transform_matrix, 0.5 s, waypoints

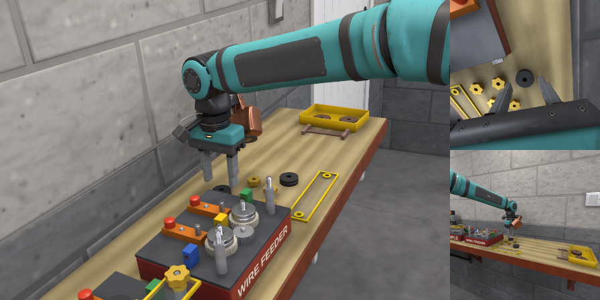R 560 -175 922, 0 0 -100, 99 -13 0, 54. Camera 177 509 1350, 43 -80 -42, -90 -43 -9
matrix: 0.132 0.991 0.001 0.560 0.991 -0.132 -0.001 -0.175 0.000 0.001 -1.000 0.922; gripper: 0.054

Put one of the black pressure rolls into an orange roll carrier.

matrix: 0.142 0.990 0.003 0.561 0.990 -0.142 -0.003 -0.175 -0.003 0.004 -1.000 0.904
